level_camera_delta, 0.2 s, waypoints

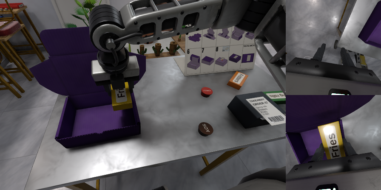R -72 288 291, -5 97 24, 98 0 21, 56. L -386 276 94, 0 100 0, 96 0 29, 50. Base. Camera 438, 0 73 69, 100 0 0

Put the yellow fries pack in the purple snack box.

R472521493500500501494 L500500500500500500500 B500500500
